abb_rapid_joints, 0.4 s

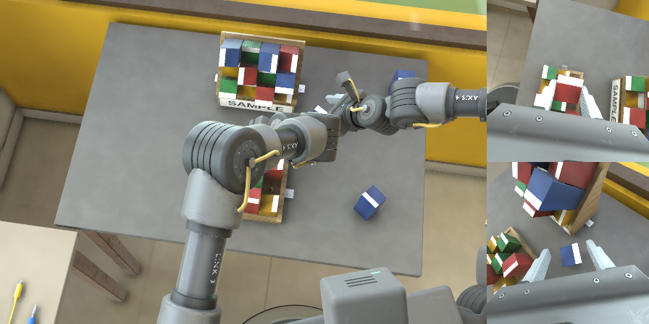R joints 104 35 -125 109 -27 -20 -59, 618 -159 139, 53 37 -76, 58 -82 0, 70. L joints 119 -19 -130 88 -76 22 70, 530 67 191, 22 49 -84, 91 -41 0, 43. Torso joints 704. Base. Camera 60 156 1366, 36 -8 -93, -23 -97 0
T_ROB_R: MoveAbsJ [104.3,34.9,-124.9,108.6,-27.5,-19.9,-59.5], vmax, fine, tool0;
T_ROB_R: g_MoveTo 69.8;
T_ROB_L: MoveAbsJ [119.1,-19.3,-130.4,87.6,-75.5,22.4,70.2], vmax, fine, tool0;
T_ROB_L: g_MoveTo 43.0;
Set_torso [703.8];
Set_base [0.0,0.0,0.0];

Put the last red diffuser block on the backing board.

T_ROB_R: g_MoveTo 70.4;
T_ROB_L: MoveAbsJ [116.3,-19.7,-131.7,85.4,-75.8,21.9,72.0], vmax, fine, tool0;
T_ROB_L: g_MoveTo 26.2;
